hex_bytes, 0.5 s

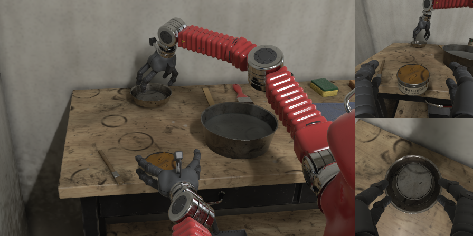R -63 673 1450, -25 90 36, 82 0 57, 92, tips 18 -55 147, 18 53 147, -18 54 147, -18 -54 147. L -7 662 949, -21 14 97, 98 0 22, 126, tips 18 74 147, 18 -74 147, -18 -74 147, -18 74 146. Camera 758, 1 49 87, 100 -2 0

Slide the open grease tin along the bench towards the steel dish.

6286C67047E876087F3318097D28028008347FD80082C8068007D7805800800800800800800000800800800800800800800800800800800800
